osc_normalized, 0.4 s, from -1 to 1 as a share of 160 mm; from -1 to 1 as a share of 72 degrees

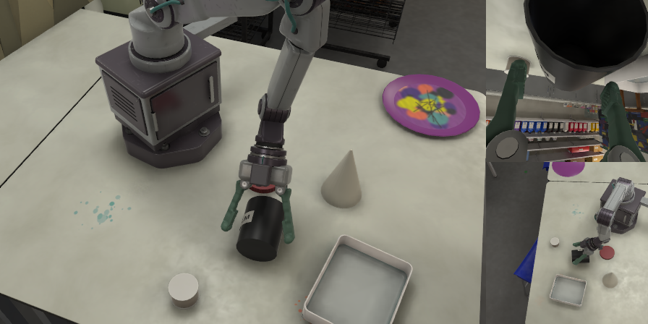R 366 -93 72, 38 -57 -73, 88 47 9, 100. Camera 691 -449 782, -48 47 -74, 70 71 0

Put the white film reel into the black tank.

[-0.057, -0.084, 0.234, 0.227, -0.163, -0.307, -1.00]
